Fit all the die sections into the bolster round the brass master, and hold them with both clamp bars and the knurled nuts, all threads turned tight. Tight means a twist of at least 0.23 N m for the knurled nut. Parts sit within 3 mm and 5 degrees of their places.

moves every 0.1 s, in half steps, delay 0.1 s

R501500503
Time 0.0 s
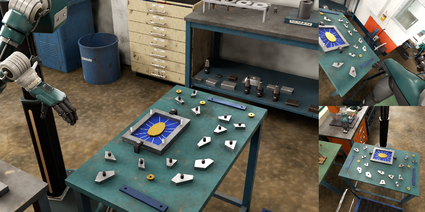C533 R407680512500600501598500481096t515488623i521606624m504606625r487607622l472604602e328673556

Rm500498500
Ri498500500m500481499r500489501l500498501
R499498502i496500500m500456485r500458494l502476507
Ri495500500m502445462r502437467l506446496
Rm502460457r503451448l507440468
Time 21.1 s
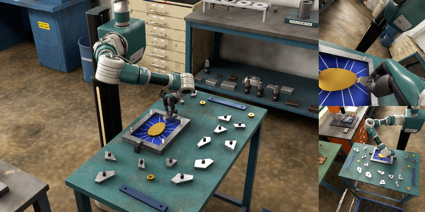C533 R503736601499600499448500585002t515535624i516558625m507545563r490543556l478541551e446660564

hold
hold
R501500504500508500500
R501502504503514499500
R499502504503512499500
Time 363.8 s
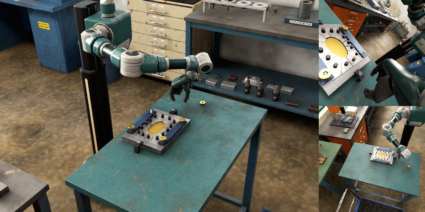C533 R518731625501600500401501514024t515520624i515574625m506544574r490540566l478539559e465673605

R574498561498416499500e582400616
R578496556497414497500e568442607
R575508559498416499500e552496587
R567522551500426500500
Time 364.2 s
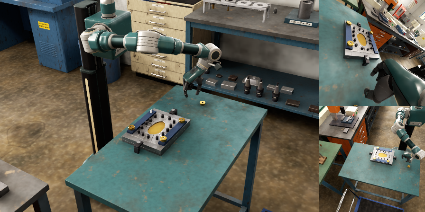C533 R535731638501600499413500450024t515520624i515574625m506544574r490540566l478539559e484659630

R553536542500442500500e529536549
R537548532501458498500e520552526
R517550517501476498500e511558506
R506542506e501552496
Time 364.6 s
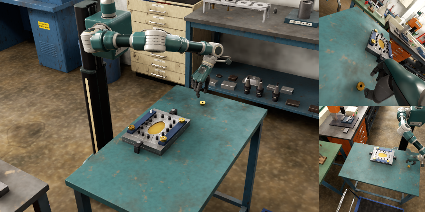C533 R546739646500600499438499421024t515520624i515574625m506544574r490540566l478539559e488667637

R499524502499498497500e501534496
hold
hold
R497500501
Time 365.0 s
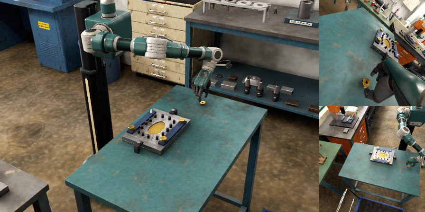C533 R546743646501600499440500420024t515520624i515574625m506544574r490540566l478539559e488671636

hold
hold
R498512499t500502500i500497500
R496524499499500502500t500505500i500495500
R496526499i500495500
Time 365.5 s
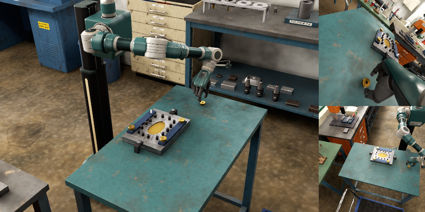C533 R546744646501600499440500420022t515521624i515572625m506544574r490540566l478539559e488672636

R497520501500500500500t500504500i500495500
R497514503t500503500i500495500e500520500
R497508503t500503500i500495500
R499502502t499503500i500495500
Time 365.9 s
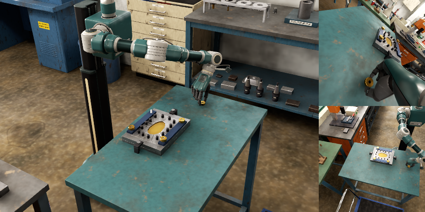C533 R546748645501600499440499420015t515525624i515567626m507544574r490540566l478539559e488674636

Rt499499500i500494500
Rt500503500i500496499
Rt501508498i501493497m500500497r500500497l501500498
Rt501510498
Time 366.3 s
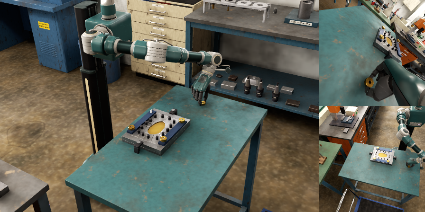C533 R546749645501600499440499420014t515525624i515563626m507544574r490540566l478539559e488675636

Rt501511498i501492498m500500497r500500497l501500497
Rm500500497r500500497
Rt501509498m500500497r500500497l500500498
Rt501510498i502489497m500500497r500500497l500500498
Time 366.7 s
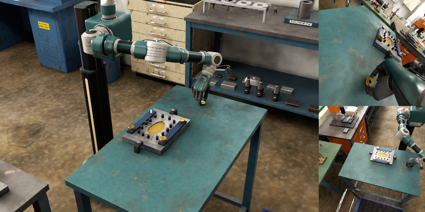C533 R546749645501600499440499420012t515527624i515564626m507544570r490540562l479539556e488675636

Rt501514496i502485495m500500497r500500497l500500498
R497498501m500500497l500501498
R497486501t502515496m500500497r500501497l500501498
R497468501m500500497l500501498
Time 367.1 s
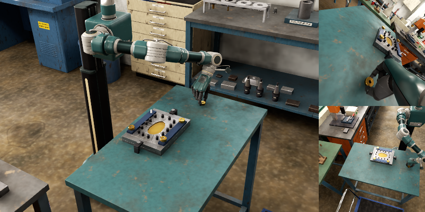C533 R546749645501600499440499420011t515528624i515563625m507544566r490540559l479540554e488675636

R496446501500496500500
R488432498500490500500i502485496m500501498r500501499l500501499
R467430486500470500500e468450446
R442438473500446500500
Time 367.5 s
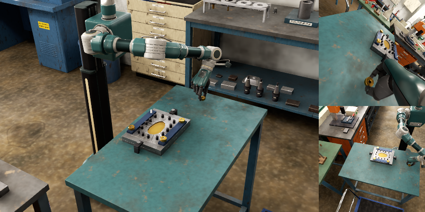C533 R545740645501600499443499418011t515528624i515563625m507544563r490541557l478541552e487669633

R422460462500426500500r499502499e425424407
R411480458500416500500e411424411
R404496459499414502500
R404498459499412502500e382478402
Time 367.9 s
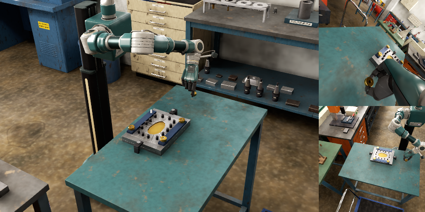C533 R528731636502600499494499400012t515528624i515563626m507545563r490543556l478542551e466652610

R407500458499412502500
R405500457499414502500
R404500459499414502500
R406498460501414503500
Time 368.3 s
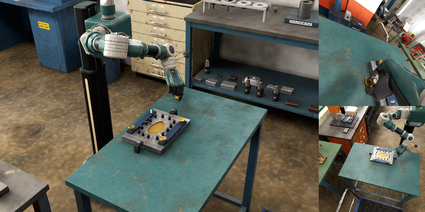C533 R511731628501600499547499412012t515528624i515563626m507545563r490543556l478542551e445651596

R410498461501416503500
R415500463500420500500
R425500467500428500500
R434500470500438500500
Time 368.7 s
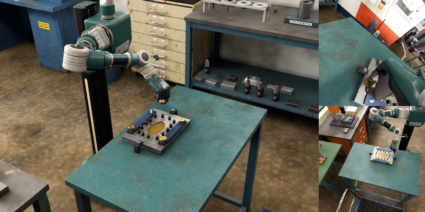C533 R493731620500600499588500453012t515528624i515563626m507545563r490543556l478542551e404659586

R452506479500454500500
R469516487500470500500
R485516495500486500500
hold
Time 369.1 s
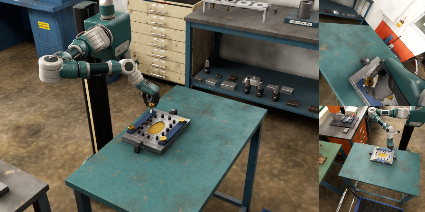C533 R482733614500600499599500487012t515528624i515563626m507545563r490543556l478542551e380673590

hold
hold
R499504502
R499508502
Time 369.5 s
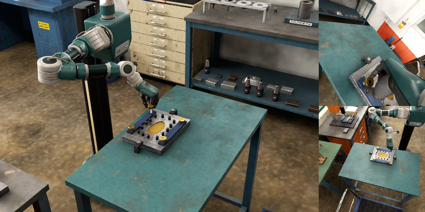C533 R482734614500600499599500487012t515528624i515563626m507545563r490543556l478542551e379673590

R499508502
R501504503
R501504503
R499506504
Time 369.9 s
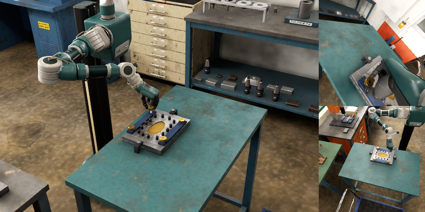C533 R482735614500600499599500487012t515528624i515563626m507545563r490543556l478542551e380673590

R499506504
R499508504e496510501
R499510502
R497508501
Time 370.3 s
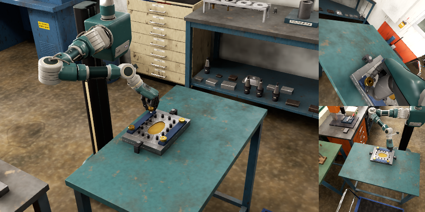C533 R482737614500600500599500487011t516528624i515563626m507545563r490543556l478542551e380673590

R497504501
hold
hold
R497500501500516500500t500516495i503482493
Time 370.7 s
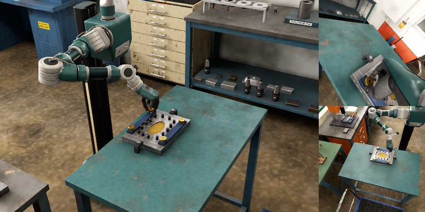C533 R482738614501600499599499487011t516528624i515564626m507545563r490543556l478542551e380674590

R497500503499538502500t500517495i503481493
R495500502499564502500e534500487
R495500502499586502500i503481494e564502481
R495502502498602499500
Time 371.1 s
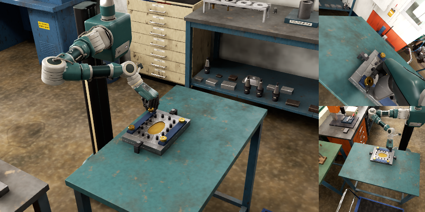C533 R482738614500600500590500457011t516529624i515564626m507545563r490543556l478542551e384673589

R497502503498614499500
R497500503497620501500
R497500501499624502500e647488500
R499500504499624502500e636484513
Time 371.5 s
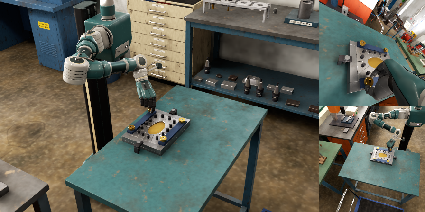C533 R481738614501600500522500402011t516528624i515563626m507545563r490543556l478542551e415671585

R498500506499622502500e621456524
R499500504499622502500e595458526
R499500504499624502500
R499500504499624502500
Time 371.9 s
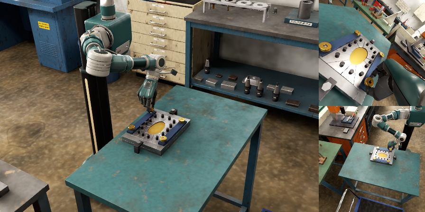C533 R481738614502600499440500420011t514527624i515563626m507545563r490543556l478542551e434665589

R499500502499624502500
R499500502500622500500e501518498
R501500503500622500500
R501500503500622500500t505518495i503483494
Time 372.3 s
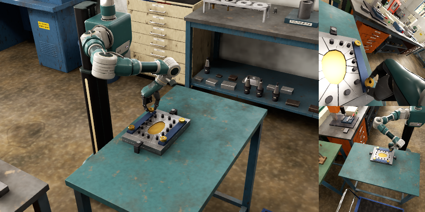C533 R481738615500600498400500495011t512527624i515562626m507545562r490543556l478542551e436669589

R501500503501622498500e458514487
R500500500501624498500
R500500500501624498500
R500500500501624498500t506519495e414508486
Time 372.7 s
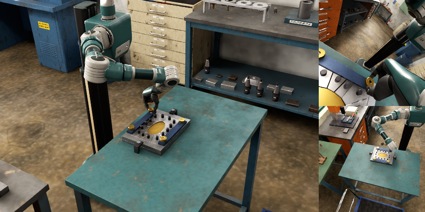C533 R482738615499600498424501565011t513528624i516563626m507545563r490543556l478542551e428671587

R501500498499622497500
R499500497499622497500
R499500497499624497500
R496500499499622497500
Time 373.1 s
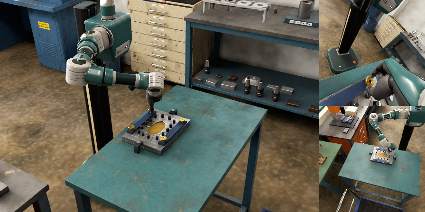C533 R482738615499600499511501599011t514529624i515564626m507545563r490543556l478542551e404673585

R496500499499620497500
R496500499499612497500t506516495
R497500501499600497500
R497500501499590497500
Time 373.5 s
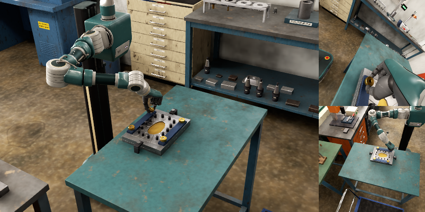C533 R482738615499600500573501569010t515530624i515565626m507545563r490543556l478542551e388675587

R497500503499568497500
R497500503499534497500t502515496
hold
hold
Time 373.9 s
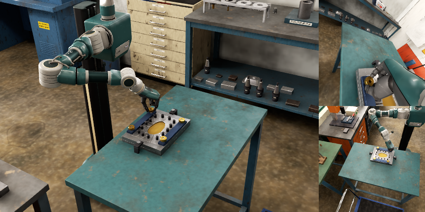C533 R482738615500600500593499536011t517529624i515565626m507545563r490543556l478542551e380676590

R497498503498488499500t501512497i502485496
R497498503498472499500t501504499i501495499
R499498504497446501500t500499500i500501500
R499498504497424501500t500498500e547488487
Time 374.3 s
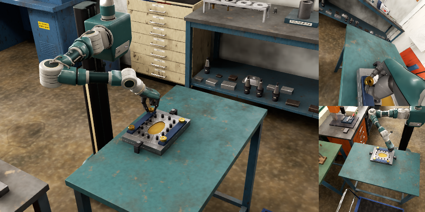C533 R482738614500600500588500547011t517529624i515566626m507545563r490543556l478542551e381676590

R501498504500408500500i500500499
R501498504500394500500t500497500i501500500e585484482
R499500504500382500500t500495500i501504499m500499502r500499501l500499501
R501498504500376500500t499496500m500499506r500499502l500500503
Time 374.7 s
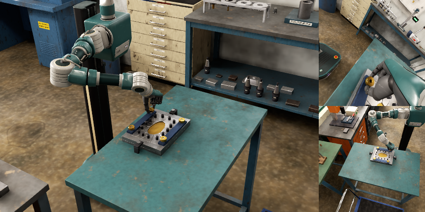C533 R482738615500600499539501592015t517526624i515568626m507545563r490543556l478542551e393674586

R501498504502376501500i500502499r500498506l501498505e617490495
R501498504500376500500t499499500m499500506r500499504l500499503
R499498504500376500500t499500500m499500506l501498504
R497500503497376501500t499500500r500498503e591488513
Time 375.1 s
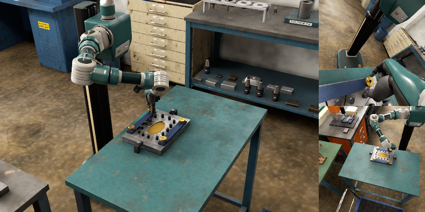C533 R482738615500600499454501589020t516523624i515571625m506544570r490541561l478540556e416672585

R497500501497376501500r500498503l501499503
R499500502498376499500m500500502r500499503e568478518
R499498502498376499500m500500501e555468518
R499498502498374499500r500501501e546450521
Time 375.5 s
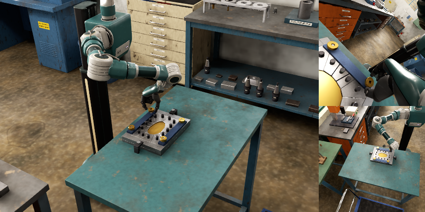C533 R482738615501600500402501522020t515523624i515571625m506544574r490539564l479539559e432669588

R499498502498374499500r500501501e528454516
R497500501498376499500r500501501
R497498501498376499500e490476503
R497500501498376499500
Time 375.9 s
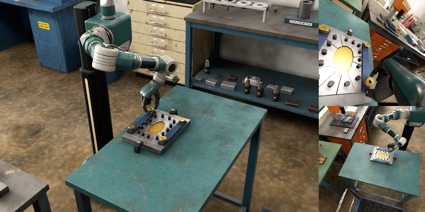C533 R481738614501600500421500438020t515523624i515571625m506544574r490540566l479539559e438661591

R499498502498378499500
R499498502500378500500
R499498502500376500500e394520475
R499500502500376500500
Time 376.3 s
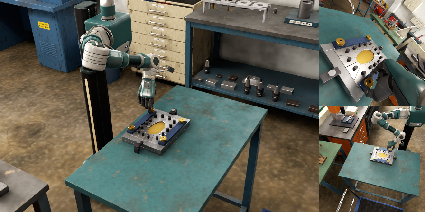C533 R481738614500600500497500400020t515523624i515571625m506544574r490540566l479539559e428658589

R499500502500380500500
R499498502501386498500
R501498503501394498500
R501500503501404498500
